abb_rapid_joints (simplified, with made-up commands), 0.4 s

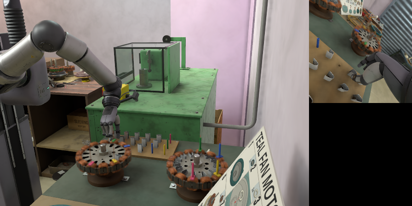R joints 124 19 38 109 98 81 -5, 455 -150 45, 17 -3 -98, -16 -99 0, 15, tips 13 20 104, 12 58 106, 5 37 62, -8 34 55. Torso joints 709. Base. Camera 712 -982 449, -13 94 -31, 99 13 -3
MoveAbsJ [124.5,19.1,37.7,109.1,98.3,81.4,-5.5], v10, fine, tool0;
g_MoveTo 15.1;
Set_thumb [12.6,19.8,104.1];
Set_index [12.4,58.4,105.6];
Set_middle [5.5,36.7,62.0];
Set_ring [-8.4,33.7,55.4];
Set_torso [708.9];
Set_base [0.0,0.0,0.0];

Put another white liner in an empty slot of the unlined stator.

MoveAbsJ [122.7,18.3,37.4,108.1,97.9,80.7,-4.4], v20, fine, tool0;
g_MoveTo 8.4;
Set_thumb [12.6,23.8,105.1];
Set_index [12.5,52.4,105.6];
Set_middle [5.4,36.8,61.7];
Set_ring [-8.4,33.5,54.9];
Set_base [0.0,0.2,0.0];
